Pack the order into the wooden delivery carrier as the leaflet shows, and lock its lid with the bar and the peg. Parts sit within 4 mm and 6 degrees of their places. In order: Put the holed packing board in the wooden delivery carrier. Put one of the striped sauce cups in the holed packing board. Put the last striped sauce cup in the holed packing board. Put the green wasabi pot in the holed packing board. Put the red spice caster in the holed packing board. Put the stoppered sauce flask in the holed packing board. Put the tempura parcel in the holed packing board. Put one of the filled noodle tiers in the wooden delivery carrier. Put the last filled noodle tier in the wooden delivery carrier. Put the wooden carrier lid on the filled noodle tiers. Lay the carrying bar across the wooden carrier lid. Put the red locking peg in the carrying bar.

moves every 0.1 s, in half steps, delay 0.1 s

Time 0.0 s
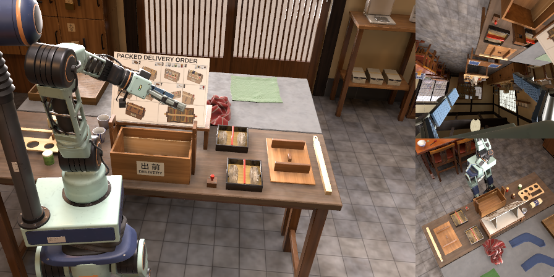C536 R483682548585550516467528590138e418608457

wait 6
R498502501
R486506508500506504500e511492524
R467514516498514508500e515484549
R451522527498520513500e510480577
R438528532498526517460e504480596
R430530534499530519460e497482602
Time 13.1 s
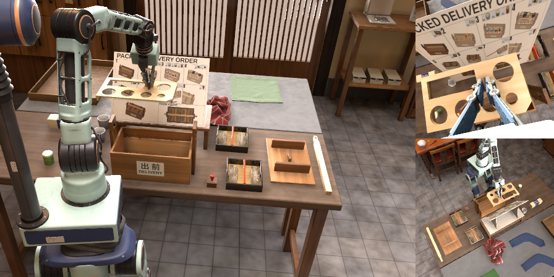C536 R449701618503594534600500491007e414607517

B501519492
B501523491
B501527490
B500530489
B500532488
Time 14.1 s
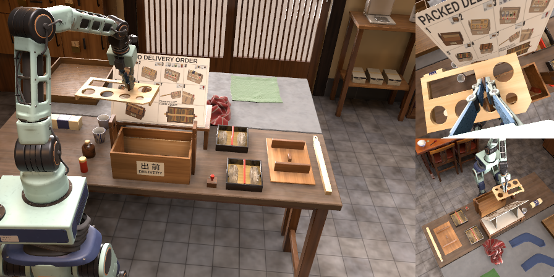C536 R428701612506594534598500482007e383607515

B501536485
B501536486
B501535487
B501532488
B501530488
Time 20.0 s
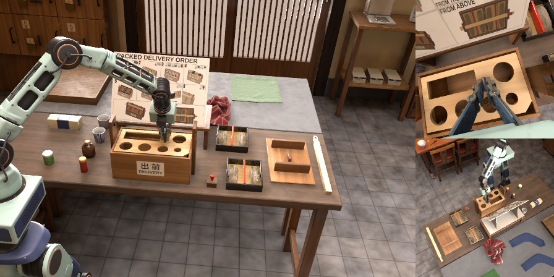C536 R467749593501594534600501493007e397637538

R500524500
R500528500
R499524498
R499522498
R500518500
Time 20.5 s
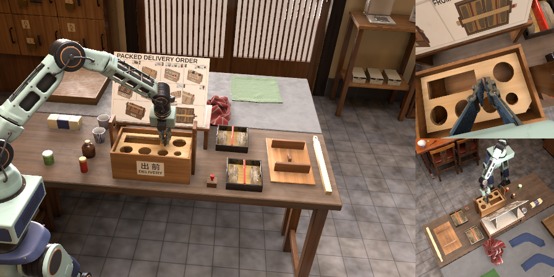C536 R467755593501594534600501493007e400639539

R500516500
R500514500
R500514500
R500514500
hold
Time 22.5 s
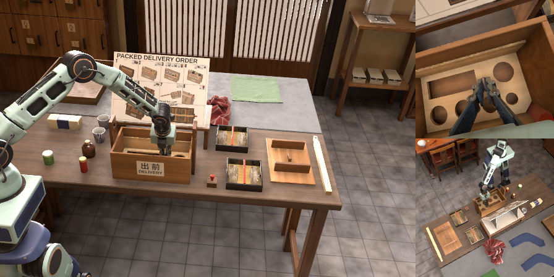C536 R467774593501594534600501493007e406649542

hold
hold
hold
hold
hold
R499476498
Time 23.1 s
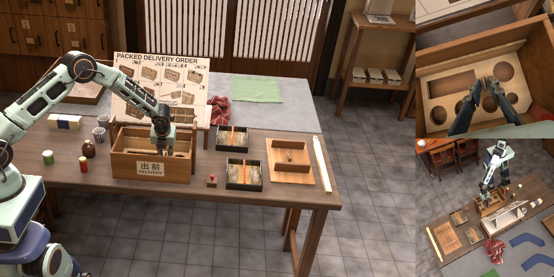C536 R467775593501594534600501493022e406650542

R500454496
R499436494
R495432496
R482434505498504501500
R466442516498510501540
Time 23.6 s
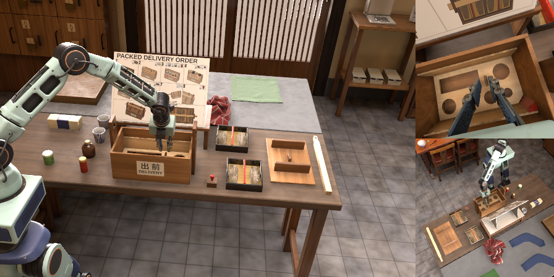C536 R466760592502594534600501493022e402642540

R442446532500514500540
R427450542498518501540
R419456549498522501540
R415464553498522501535e413470520
R411472551498522501500
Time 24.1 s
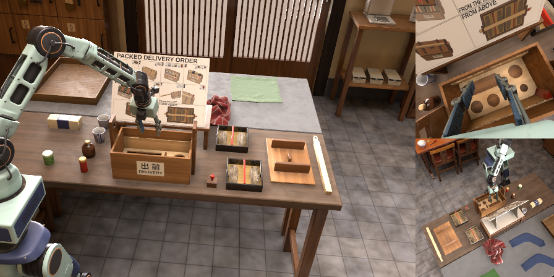C536 R448747602507594533597501476066e384630541

R409478550498522501500
R403482548498524501500
R401484545498522501500
R399488541498522501500
R401490540498522501500
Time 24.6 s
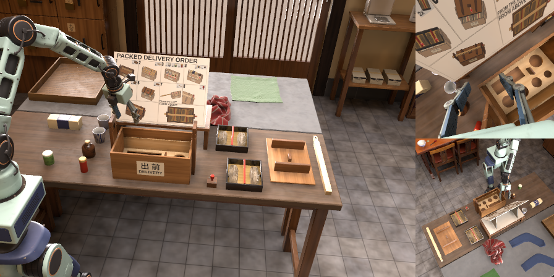C536 R420741616514595529589501454080e357624546

R403494544498522501500e413510516
R404498550498522501500e413520520
R406502558498522501500e418530524
R415504565498522501500e426540531
R428512573500520500500e441554539
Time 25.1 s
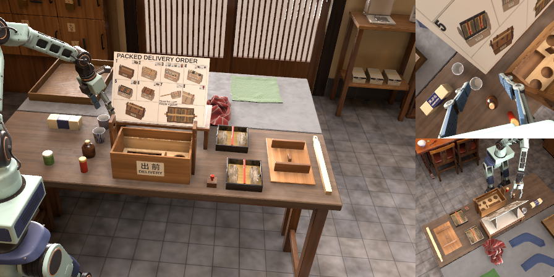C536 R397740628519595524579500438080e338628550

R441518584500518500500e457566546
R459526591500516500500
R475530591500514500500
R488538582501510502500
R495542566503508501500
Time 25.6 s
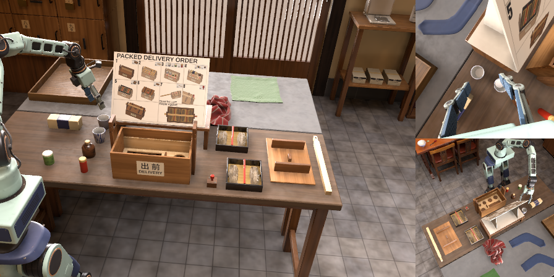C536 R385746652523595520568499427080e329647563

R501544543503504501500
R504542523
R506536511
R505526504
R503512501
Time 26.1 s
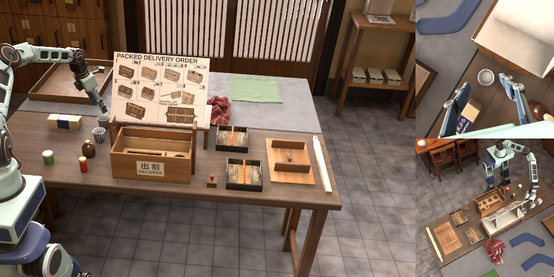C536 R385758660523595520566500425080e333661571

hold
hold
hold
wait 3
R504522503500502500500
R509544504
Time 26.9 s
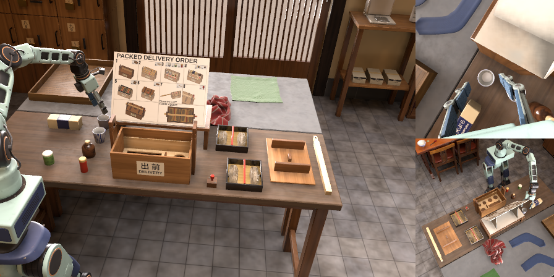C536 R385758660523595520566500425080e333661571

R510552506
R506544506
R505538504
R504532503
R504522503
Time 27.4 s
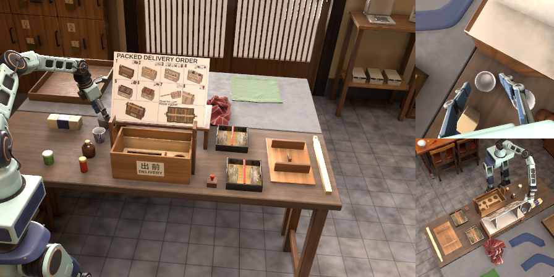C536 R387770661523595520565500424080e336669574

R501514502
R501508502
hold
hold
hold
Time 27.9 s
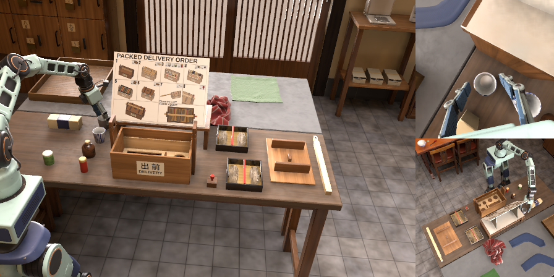C536 R387774661523595520565500424080e336671575

R500498500499500498460
R500500500499500498460
R500500500500500500460
R500500500500500500460e494506501
R500500500500500500460
R498500501500500500490
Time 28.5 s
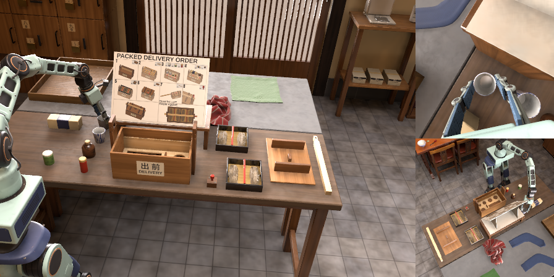C536 R388774661523595520565500424057e336672575

R500500500500500500490
R500500500500500500490
hold
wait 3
R500478500
R500454496
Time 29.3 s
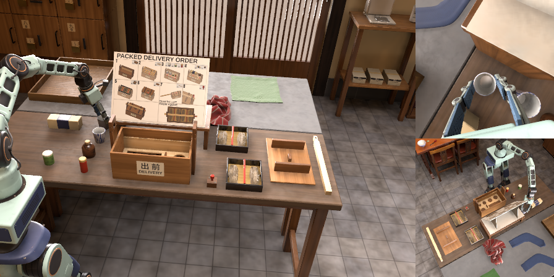C536 R387773661523595519565500424056e335672575

R499436478500496500500
R499428462500492500500
R499424444500490500500
R501426427498488501500
R507432417498484501500
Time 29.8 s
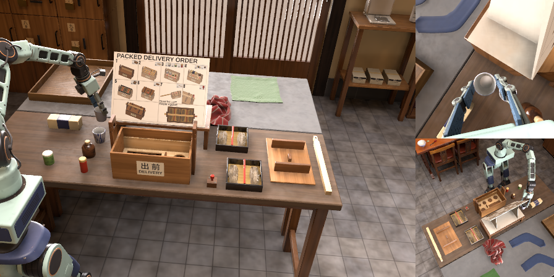C536 R387755652522595522570500429056e332655568

R514436413498482501500
R520440412497482499500
R530446413497482499500e520426437
R544456419498482501500e531438444
R558466427496482502500e546452454
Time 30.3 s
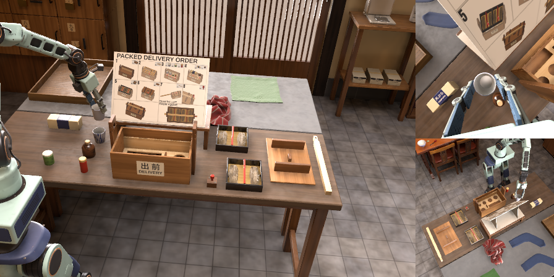C536 R392739628518595526581500442056e334629550

R575476441498482501500
R588482452497482499500
R601486459499482498500
R603492464500482500500
R601498461500482500500
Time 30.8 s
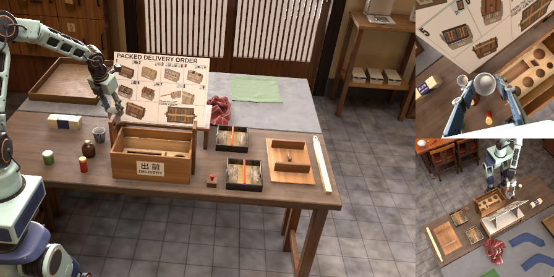C536 R418733613513595527591500459056e354621541

R596502454500482500500
R582514446502480499500
R571526438502480499500e560506488
R557542430500480500500
R547552424499478498500
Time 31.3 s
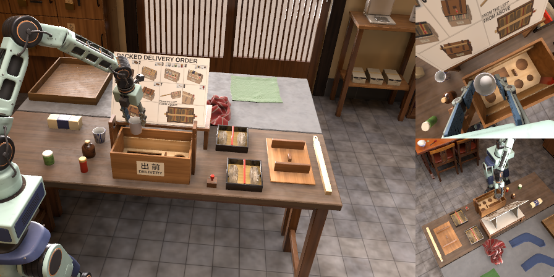C536 R438737600508595530597500474056e369622539

R538558427499480498500
R529558436500482500500
R521558450500486500500
R517554461499490498500
R509546475499494498500
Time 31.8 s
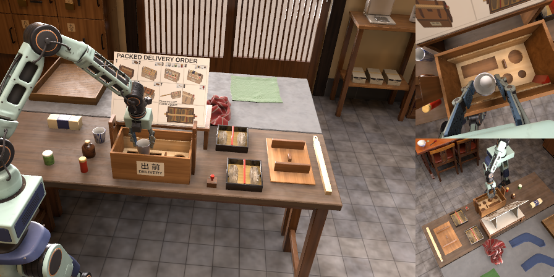C536 R446754582503595530600500491056e386626535

R505540488500496500500
R503532496
R502520499
R498508501
hold
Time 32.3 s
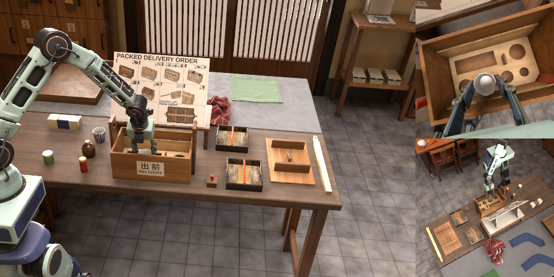C536 R447762580502595530600500493056e391629536

hold
hold
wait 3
R502512499
R502524499
R502532499
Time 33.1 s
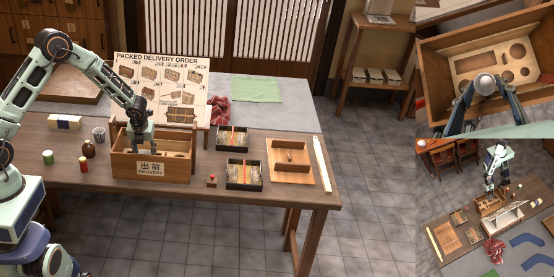C536 R447763580502595530600500493056e391630536

R500530500
R498526501
R500520500
R501514497e505510509
R499510498e502506508
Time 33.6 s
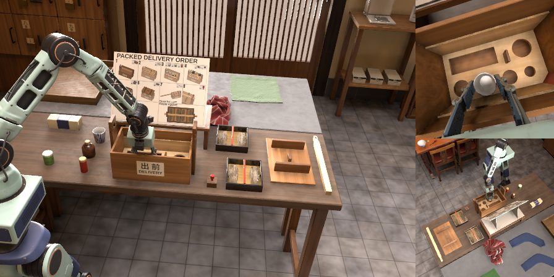C536 R447770580502595530600500493056e395634537

hold
R500504500500500500510
R500504500500500500509
hold
R500498500
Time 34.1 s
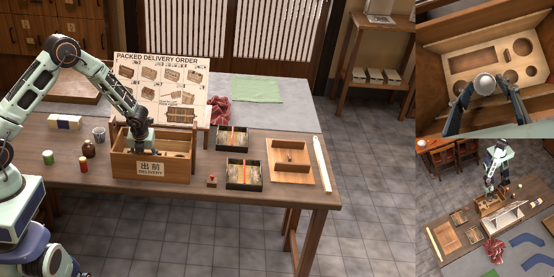C536 R447772580502595530600500493065e396635538

hold
hold
hold
R500478500
R499454503
R500428504
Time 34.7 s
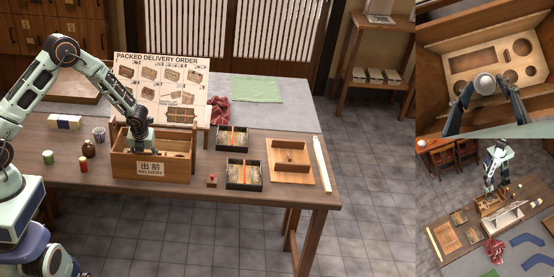C536 R447768580502595531600500493065e393632537

R499414507
R496408509497496499500
R488410516494490501515
R479412528489482501500
R473414538484476500500
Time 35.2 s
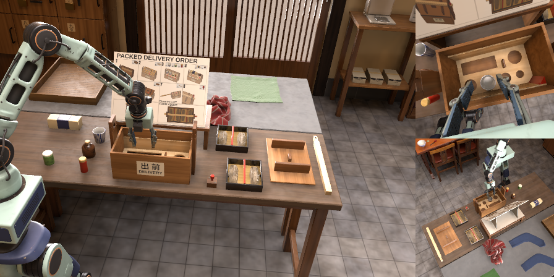C536 R445745583501596528600500498069e381622534

R465418544481472499500e458496519
R461426546481468499500e463500520
R458434548483468498500e470504521
R455444547482468496500
R448460547482468496500
